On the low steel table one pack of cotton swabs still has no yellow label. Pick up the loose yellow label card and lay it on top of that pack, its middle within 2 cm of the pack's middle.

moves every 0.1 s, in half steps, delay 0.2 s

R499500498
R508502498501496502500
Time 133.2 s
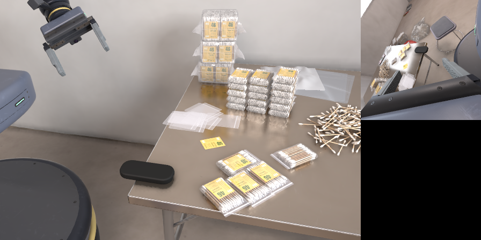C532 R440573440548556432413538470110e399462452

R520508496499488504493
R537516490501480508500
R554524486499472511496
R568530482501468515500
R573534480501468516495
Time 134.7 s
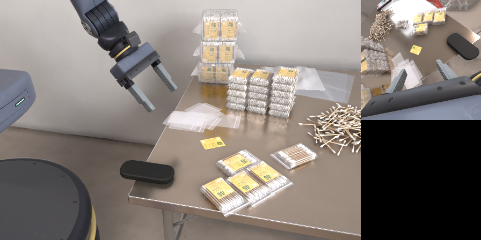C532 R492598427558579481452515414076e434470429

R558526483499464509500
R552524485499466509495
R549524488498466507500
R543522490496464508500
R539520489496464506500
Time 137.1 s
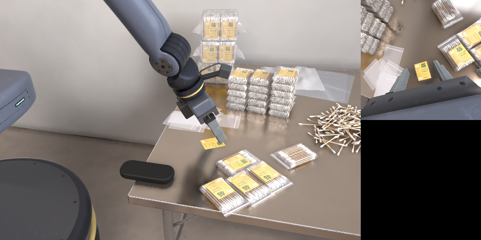C532 R518614421544589512527500404066e453487409

R494526502
R496522501
R497518499
R500510500
R500504500
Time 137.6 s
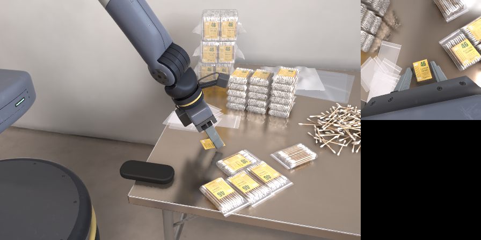C532 R517620421544589512527500404051e455491409

hold
hold
R498502501500500500484
hold
hold
hold
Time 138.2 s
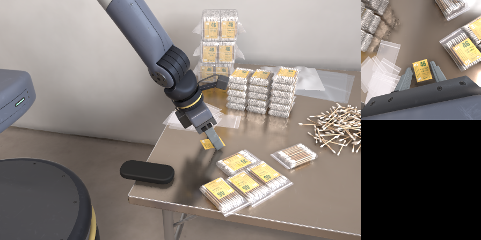C532 R517620421544589512527500404036e455491410

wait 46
R499500498
R499492498
R499482498
R501468497
R503462497
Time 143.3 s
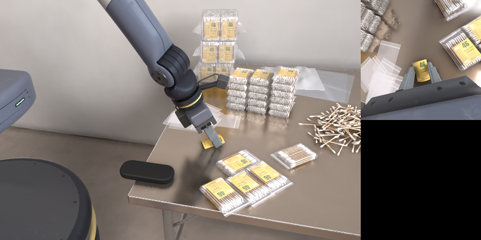C532 R517618421544589512527500404035e454490409

R507464496
R511470494
R507482496
hold
hold
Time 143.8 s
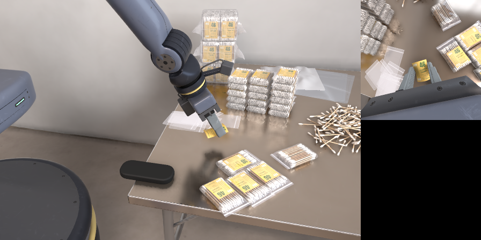C532 R519611420544589512527500404035e452485408

R520492491502496499500
R543486484503494501500
R565484474504494501500
R582484467503492497500
R589488462503490495500
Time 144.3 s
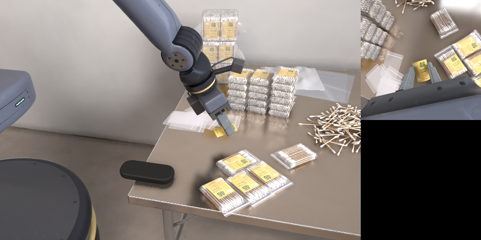C532 R528609417543589515531502405035e453487405

R589494464501490496500
R591502464501488496500
R586508466501486496500
R567510472499488496500
R548512480499490498500
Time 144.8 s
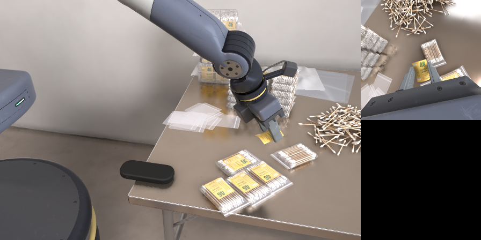C532 R554609406544587521542501409035e461504397

R528508489499492498500
R513506494
R506500498499498498500
R499500498
hold
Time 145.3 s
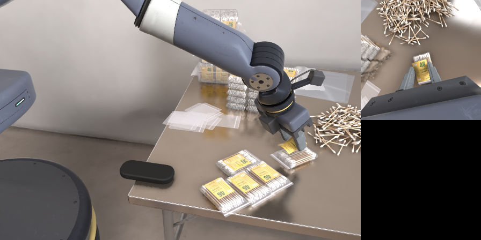C532 R560611404543587523546501411035e464514395

hold
R506506500
R512512498
R510514499
R506508498500500500515
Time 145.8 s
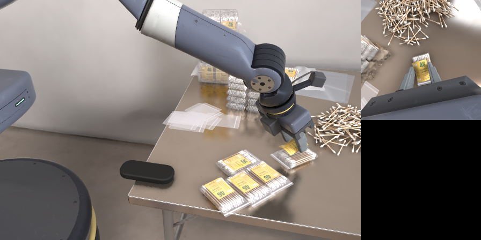C532 R561613404543587523547500412035e464517395

R502504499
hold
hold
R499496498
R495488497
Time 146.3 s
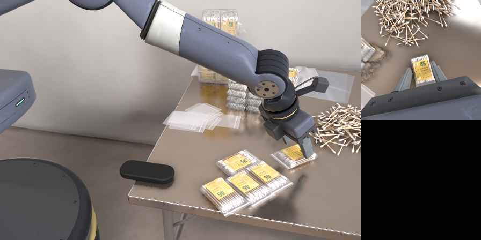C532 R562614404543587523547500412050e465519395

R490478495500500500514
R482464491
R477450487500500500524
R470440485
R467436483500500500520
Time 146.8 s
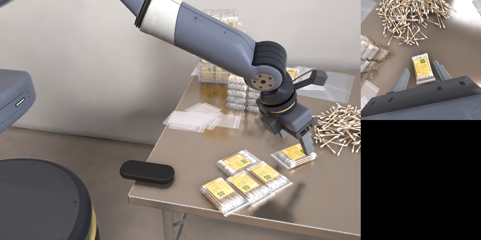C532 R559607402543587523547500412072e463510394

R471440482
R474450485500500500511
R482468491
R490478495
hold
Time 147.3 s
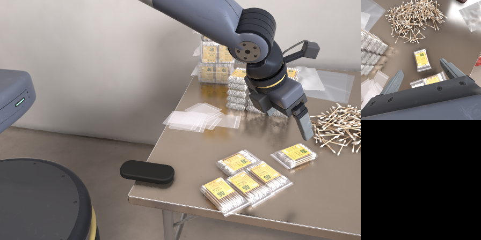C532 R552593398543587523547500411098e457495392

hold
hold
R498498501
hold
hold
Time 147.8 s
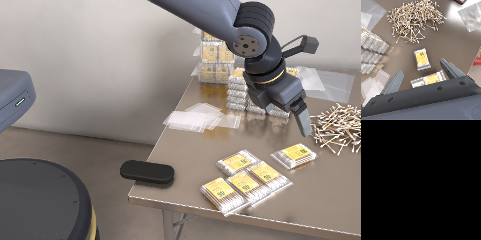C532 R551592398543587523547500412098e456494392

hold
hold
hold
hold
hold
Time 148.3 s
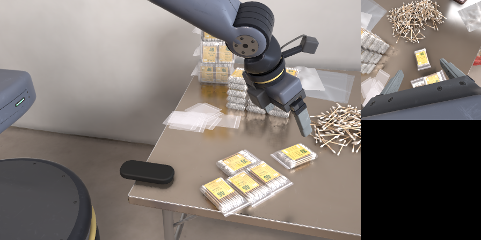C532 R551592398543587523547500412098e456494392

done
